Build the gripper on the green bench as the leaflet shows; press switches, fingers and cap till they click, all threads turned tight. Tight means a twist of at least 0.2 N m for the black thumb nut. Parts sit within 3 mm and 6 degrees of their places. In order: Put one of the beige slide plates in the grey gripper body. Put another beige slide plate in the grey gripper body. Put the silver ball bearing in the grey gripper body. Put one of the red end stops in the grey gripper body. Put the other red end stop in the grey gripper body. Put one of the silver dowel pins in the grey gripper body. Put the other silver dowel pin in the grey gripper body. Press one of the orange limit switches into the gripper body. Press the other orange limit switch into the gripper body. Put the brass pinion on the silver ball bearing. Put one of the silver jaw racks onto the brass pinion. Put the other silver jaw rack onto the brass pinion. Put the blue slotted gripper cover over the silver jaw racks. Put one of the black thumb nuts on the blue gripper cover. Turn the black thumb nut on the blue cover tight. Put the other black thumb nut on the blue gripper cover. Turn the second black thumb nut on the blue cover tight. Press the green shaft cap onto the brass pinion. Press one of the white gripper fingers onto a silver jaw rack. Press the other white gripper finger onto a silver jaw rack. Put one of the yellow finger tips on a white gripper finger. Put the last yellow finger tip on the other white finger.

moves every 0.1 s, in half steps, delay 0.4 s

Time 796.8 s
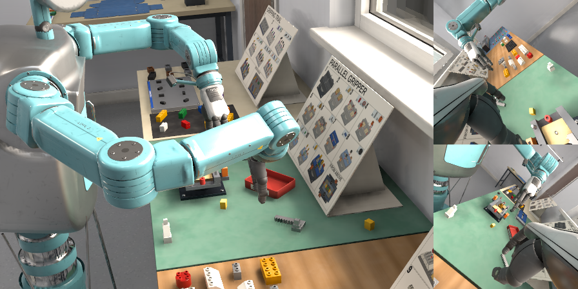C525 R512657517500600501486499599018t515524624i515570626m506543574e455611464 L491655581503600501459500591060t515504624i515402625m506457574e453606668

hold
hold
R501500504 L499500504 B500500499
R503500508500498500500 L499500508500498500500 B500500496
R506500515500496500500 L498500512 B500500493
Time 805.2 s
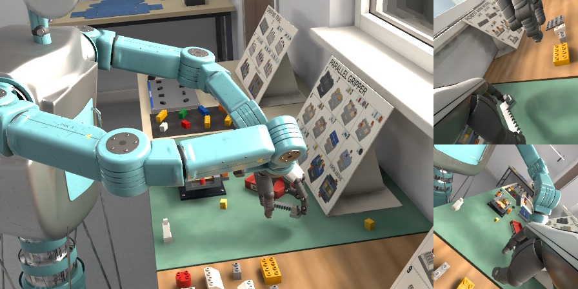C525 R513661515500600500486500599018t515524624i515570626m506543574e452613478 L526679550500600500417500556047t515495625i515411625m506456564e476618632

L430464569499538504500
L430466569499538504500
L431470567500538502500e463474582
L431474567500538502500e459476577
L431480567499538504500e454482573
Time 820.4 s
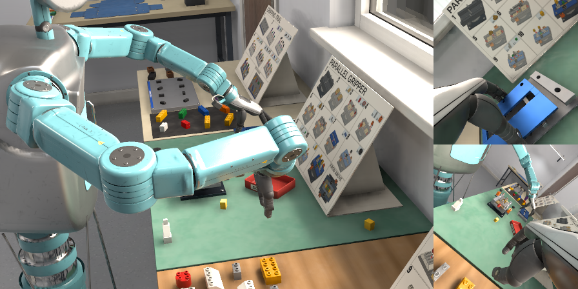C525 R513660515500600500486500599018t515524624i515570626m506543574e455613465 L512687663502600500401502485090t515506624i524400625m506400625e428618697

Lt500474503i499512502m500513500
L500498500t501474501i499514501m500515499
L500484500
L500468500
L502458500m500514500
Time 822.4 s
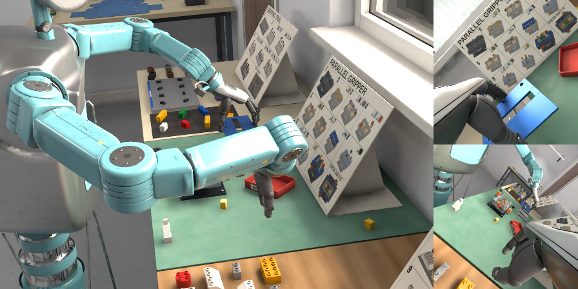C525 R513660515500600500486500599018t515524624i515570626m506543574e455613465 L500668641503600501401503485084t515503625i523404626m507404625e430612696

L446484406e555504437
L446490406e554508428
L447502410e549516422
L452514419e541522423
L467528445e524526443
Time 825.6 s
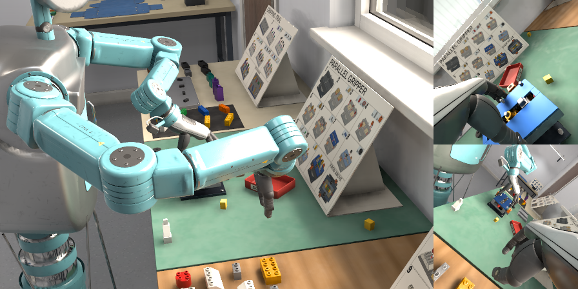C525 R513660515500600500486500599018t515524624i515570626m506543574e455613465 L475675598502600503401503485085t515503625i524404626m506404626e451622666

Lt499500500i500501500m500501500
Lt500501500i500499500m500499500
Lt500501500i500498500m500498500
Lm500497500
Lt500501500i500497500m500497500
Lt500502499i500497499m500496500
hold
Li500498500m500497500
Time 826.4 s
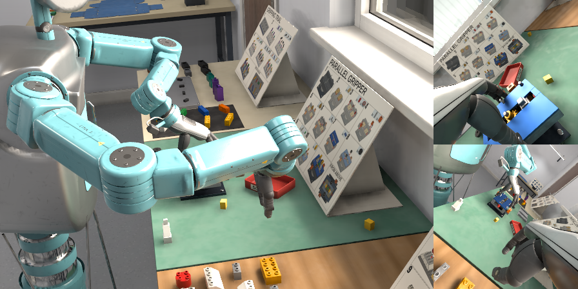C525 R513660515500600500486500599018t515524624i515570626m506543574e455613465 L475675598502600503401503485090t515507625i524401626m506401626e451622666

Lt500501500i500497500m500497500
Lt500502500i500497500
hold
hold
Lt500501500
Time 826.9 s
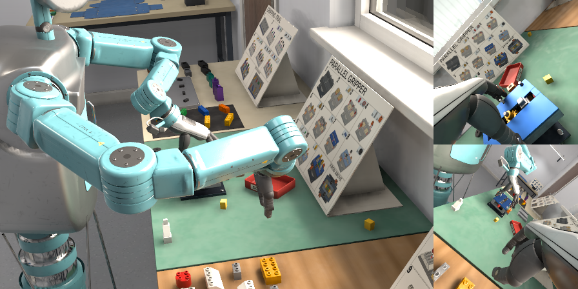C525 R513660515500600500486500599018t515524624i515570626m506543574e455613465 L475675598503600503401503485096t515509624i524397625m506397626e451622666

Lt500501500
hold
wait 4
L500490500
L500472500
L500458500
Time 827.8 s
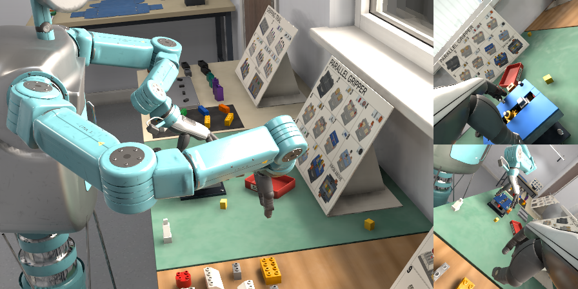C525 R513660515500600500486500599018t515524624i515570626m506543574e455613465 L475675598503600503401503485096t515511623i524396625m506395626e451622666

L500452500e508468503
L500460500
L500480500
hold
hold
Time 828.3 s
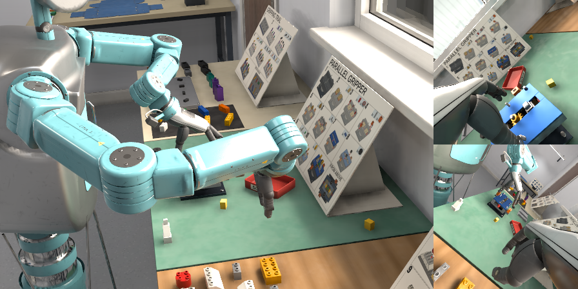C525 R513660515500600500486500599018t515524624i515570626m506543574e455613465 L475667598503600503401503485096t515511623i524396625m506395626e452617666

L501490504t500494501i500505501m500502500
L503482510500502500500t500489501i500510501m500507500
L507482523t500486501i500513501m500511500
L511488536500504500500t500488500i500511500m500511500
L514496546498504500500t500489500i500510500m500511500
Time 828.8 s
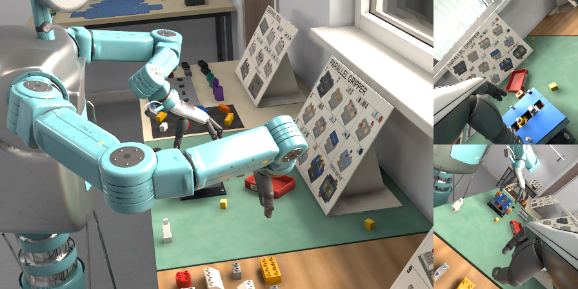C525 R513660515500600500486500599018t515524624i515570626m506543574e455613465 L475664599503600503401503485096t515510624i524397625m506396626e453615667

L515504552498504500500t500489500i500510500m500511500
L517512557500506500500t500487500i500510500m500512500
L518518559500506498500t500489500i500510500m500512500
L518520559500506498500t500501500i500500499m500501500e454496554
L517522557t501494499i499504499m500504499e457496549
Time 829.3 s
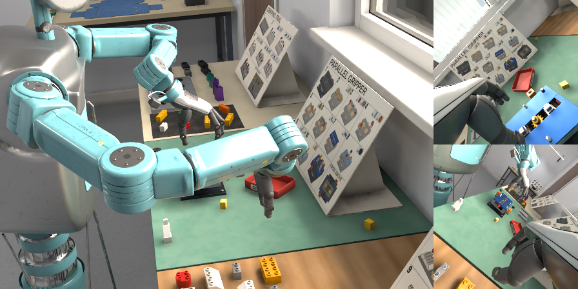C525 R513660515500600500486500599018t515524624i515570626m506543574e455613465 L478661609503600502401503488062t515491625i524415626m506412626e447613678

L517526557498504500500t500501500i500504500m500503500e456498543
L517530555498506500500t500496500i500505500m500506500
L517530555500506498500t500501500i501500500m500502500
L513532552500504498500t501489498i500504499m500505498
L514534548498504498500t500499500i500501500m500502500
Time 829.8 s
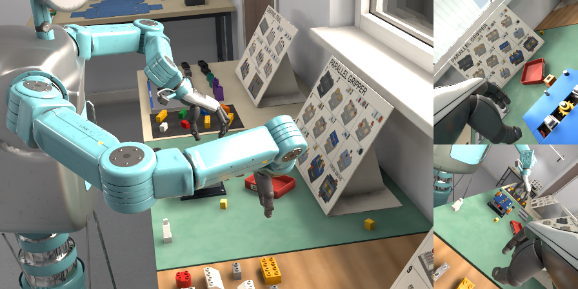C525 R513660515500600500486500599018t515524624i515570626m506543574e455613465 L483667624504600501400504493043t515481624i524424625m506422625e435613692

L512538544t500495500i499503500m500503500
L511536536500502500500t499504501i500499501m500500501
L507534525500502500500
L504528515t500503500i500499500
L501522506
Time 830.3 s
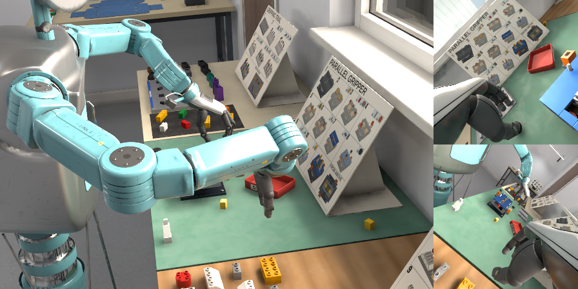C525 R513660515500600500486500599018t515524624i515570626m506543574e455613465 L487676637505600500400505497035t515477624i524427625m506427625e424615700

L502512502
hold
L500500500500502500500
hold
hold
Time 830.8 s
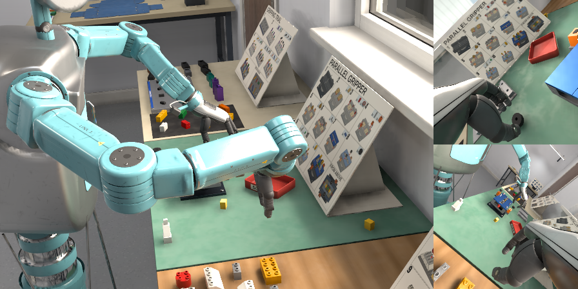C525 R513660515500600500486500599018t515524624i515570626m506543574e455613465 L488683641505600500400505498038t515480624i524427625m506427625e422617700

L500514500
L500530500
L500532500
L500524500e505506495
L500514500
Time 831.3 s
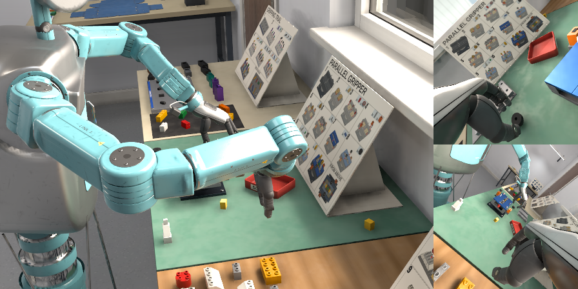C525 R513660515500600500486500599018t515524624i515570626m506543574e455613465 L488684641505600500400505499038t515480624i524427625m506427625e422618700

hold
hold
hold
Lt500495500i500505500m500505500
hold
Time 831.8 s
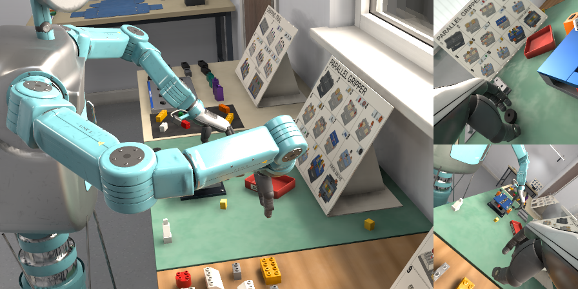C525 R513660515500600500486500599018t515524624i515570626m506543574e455613465 L488689641505600500400505499038t515480624i524427625m506427625e423620699

Lt500495500i500505500m500505500
Lt500496500i500505500m500505500
Lt500496500i500505500m500505500
Lt500496500i500505500m500505500
Lt500496500i500505500m500505500
Lt500501500i500505500m500501500
Lt500496499i500502499m500502499
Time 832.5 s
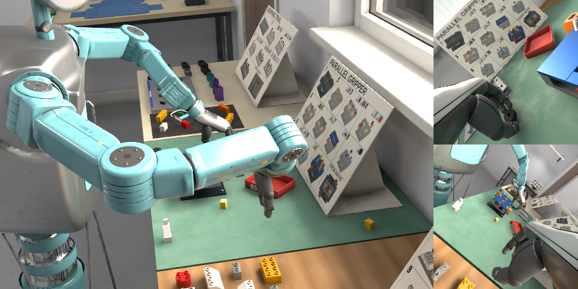C525 R513660515500600500486500599018t515524624i515570626m506543574e455613465 L488689641505600500400505499025t515474624i524434625m506434626e423620699

Lt501488497i499504498m500505497
Lt502481494i499506497m500508496
Lt501486496i499505498m500506497
L500492500i499506499m500506498
L500476500t500487496i499507498m500507497
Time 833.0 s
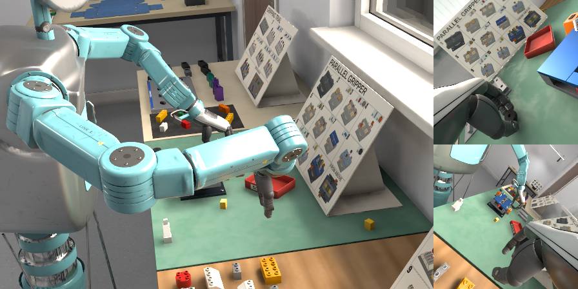C525 R513660515500600500486500599018t515524624i515570626m506543574e455613465 L488689641505600500400505499020t515473624i524438625m506438626e423620699

L500462500
L500458500t500486496
L500468498t501485496
L502484500m499508497
Li498507498
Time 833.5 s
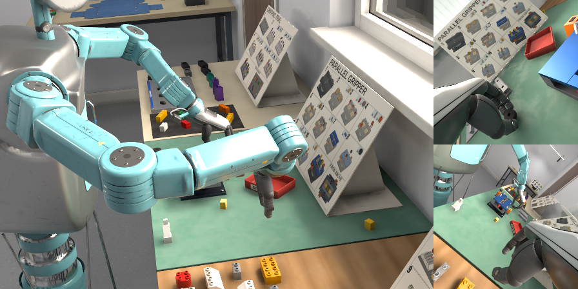C525 R513660515500600500486500599018t515524624i515570626m506543574e455613465 L488686641505600500400505499018t516470624i524438625m506438625e422618700

L500500500t501484495
hold
L497492490500504500500t502483495i499508498
L496480471500510500500
L496466451500518500500i499509497m500509497
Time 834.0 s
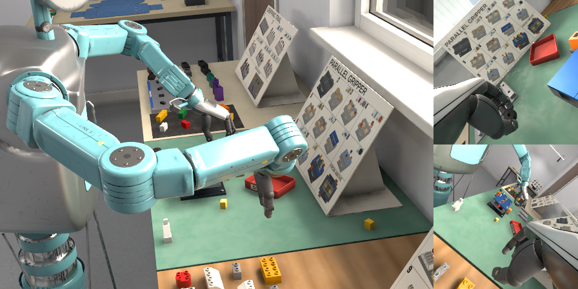C525 R513660515500600500486500599018t515524624i515570626m506543574e455613465 L488680641505600500400505499018t515471624i524438625m506438625e422616701

L495456433500526500500t501483495e532478484
L492452420500530502500t501482495e541474477
L491452416498532502500t501481494e542476473
L491456414498534502500
L491462414500534500500
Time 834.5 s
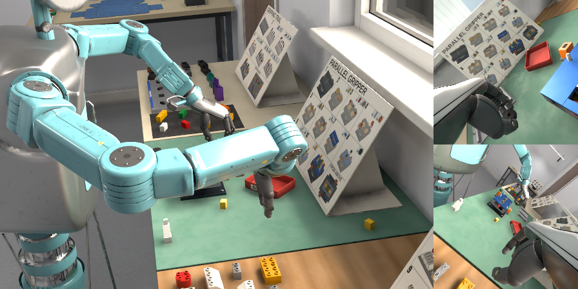C525 R513660515500600500486500599018t515524624i515570626m506543574e455613465 L487675634505600500400505508017t516470624i524438625m506438625e426613699

L493474418500532500500
L494488427498530502500
L495502443498524502500
L497518465500514500500e519504478
L498522482500506500500
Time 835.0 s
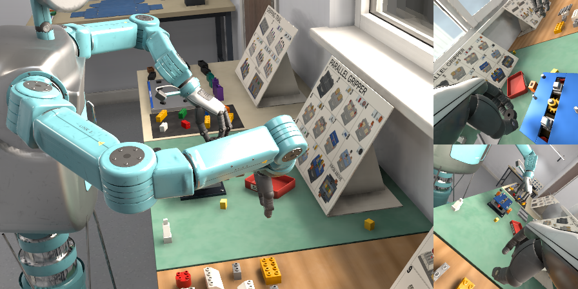C525 R513660515500600500486500599018t515524624i515570626m506543574e455613465 L485664611504600498408504538017t516470624i524438625m506438625e438609689

hold
hold
hold
L498504500498500498500
L498508500499500496500
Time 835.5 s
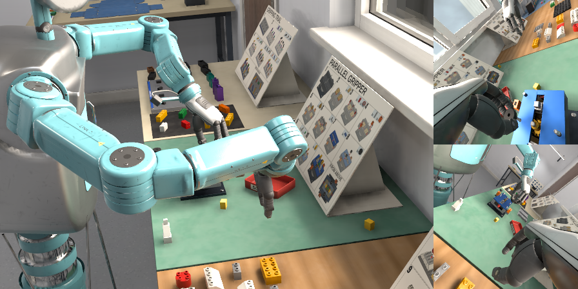C525 R513660515500600500486500599018t515524624i515570626m506543574e455613465 L484666600503600498414504551017t516470624i524438625m506438625e443610684

L498510500501500496500
L500510500
L500510500
L500508500
L500506500
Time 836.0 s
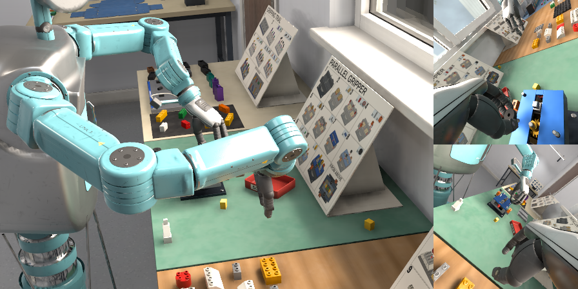C525 R513660515500600500486500599018t515524624i515570626m506543574e455613465 L484667600505600497414506551017t516470624i524438625m506438625e442611685

hold
hold
hold
L500506500
L500512500502500498500
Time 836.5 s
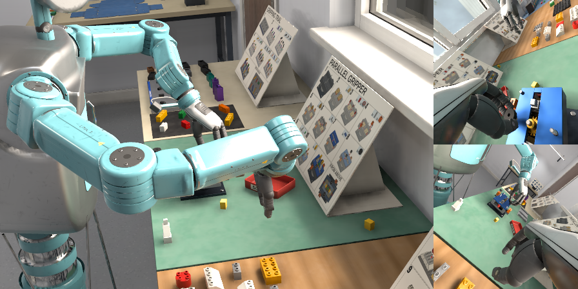C525 R513660515500600500486500599018t515524624i515570626m506543574e455613465 L484669600505600497414506551017t516470624i524438625m506438625e442612684

L500510500
hold
hold
L500504500500534502500
L500504500500566502500e492458517
L500504500500570500500e499444510
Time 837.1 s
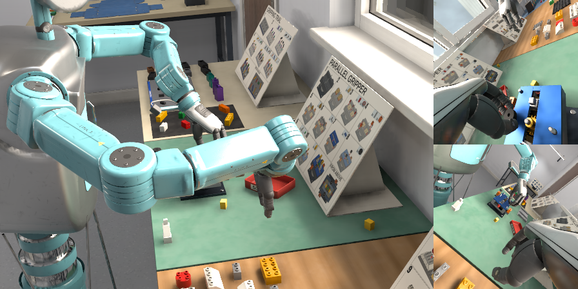C525 R513660515500600500486500599018t515524624i515570626m506543574e455613465 L484671600506600498414506551017t516470624i524438625m506438625e442613684

L500504502500564500500
L500504502500560502500
L502504500500560500500e510496489
L502504500500562500500e505544491
L502504500500568500500e506570485
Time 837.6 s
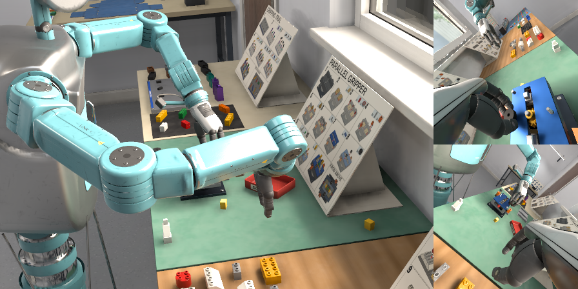C525 R513660515500600500486500599018t515524624i515570626m506543574e455613465 L484671600504600496447505585017t516470624i524438625m506438625e442603686

L500504500498572502500
L502504500500586502500
L502504500500602500500
L502504498500614500500
L502504498500616500500t499482494i498510497e552500382
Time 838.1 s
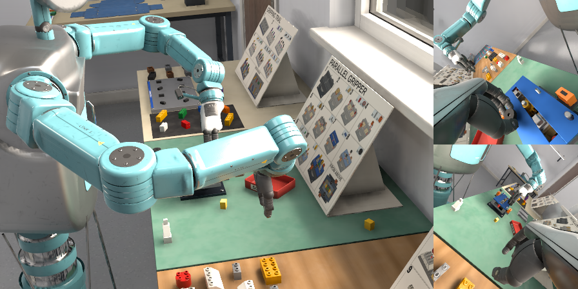C525 R513660515500600500486500599018t515524624i515570626m506543574e455613465 L484671600501600494503506600017t516470624i524438625m506438625e444612682

L500504498502616500500
L500504498502616500500
L500504498502604500500e521486390
L500502498502588500500
L500502498502558500500
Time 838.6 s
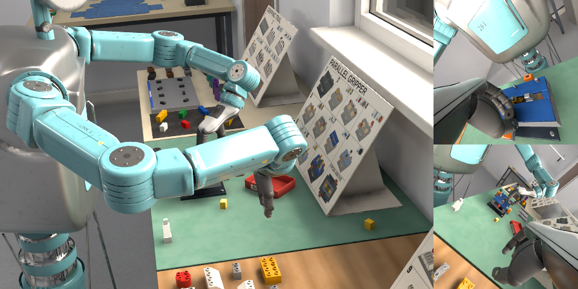C525 R513660515500600500486500599018t515524624i515570626m506543574e455613465 L484671600496600496586506551017t516470624i524438625m506438625e456615655

hold
L500502500500506500500
hold
Lt499485496i499508498m500508497
Lt500494498i499503499m500503499
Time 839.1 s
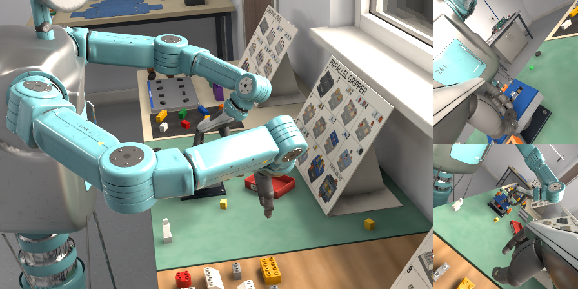C525 R513660515500600500486500599018t515524624i515570626m506543574e455613465 L484671600494600500599506490017t516470624i524438625m506438625e459612637

Lt500501500i500499500m500499500
Lt500501500
Lt500501500i500498500m500498500
Lt500502500i500498500m500498500
L500502500t500504500i500496500m500496500
Lt500504500m500496500
Lt500502500i500497500m500496500
hold
